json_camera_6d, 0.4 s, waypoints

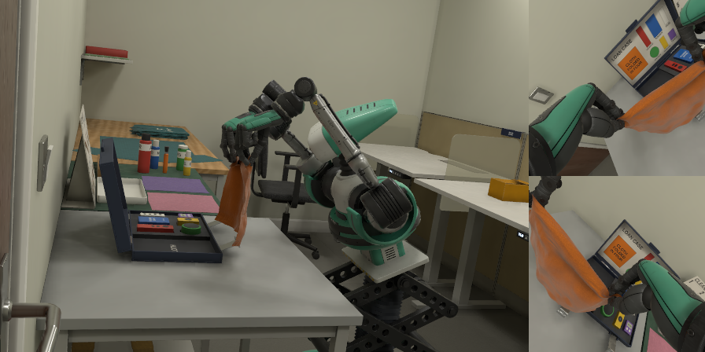R -88 -51 1644, -19 97 15, -88 -10 -46, 0, tips 15 36 125, 25 48 125, 7 49 126, -10 43 56, -22 41 51. L -42 -41 1448, -19 96 19, 98 19 5, 0, tips 14 -39 125, 24 -47 125, 5 -47 125, -10 -43 56, -22 -42 51. Base. Camera 541, 12 -97 -19
{"right": {"position": [-0.088, -0.051, 1.644], "rotation": [0.433, 0.218, -0.875, -0.882, -0.097, -0.461], "gripper": 0.000, "thumb": [0.015, 0.036, 0.125], "index": [0.025, 0.048, 0.125], "middle": [0.007, 0.049, 0.126], "ring": [-0.010, 0.043, 0.056], "little": [-0.022, 0.041, 0.051]}, "left": {"position": [-0.042, -0.041, 1.448], "rotation": [-0.016, -0.193, 0.981, 0.981, 0.187, 0.052], "gripper": 0.000, "thumb": [0.014, -0.039, 0.125], "index": [0.024, -0.047, 0.125], "middle": [0.005, -0.047, 0.125], "ring": [-0.010, -0.043, 0.056], "little": [-0.022, -0.042, 0.051]}, "base": [0.000, 0.000, 0.000]}

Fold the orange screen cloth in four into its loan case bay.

{"right": {"position": [-0.088, -0.052, 1.645], "rotation": [0.432, 0.218, -0.875, -0.882, -0.098, -0.460], "gripper": 0.000, "thumb": [0.017, 0.052, 0.121], "index": [0.022, 0.043, 0.123], "middle": [0.006, 0.042, 0.123], "ring": [-0.010, 0.043, 0.056], "little": [-0.021, 0.041, 0.051]}, "left": {"position": [-0.042, -0.041, 1.448], "rotation": [-0.015, -0.193, 0.981, 0.981, 0.187, 0.052], "gripper": 0.000, "thumb": [0.017, -0.053, 0.120], "index": [0.022, -0.042, 0.122], "middle": [0.005, -0.041, 0.122], "ring": [-0.011, -0.043, 0.056], "little": [-0.021, -0.042, 0.051]}, "base": [0.000, 0.000, 0.000]}
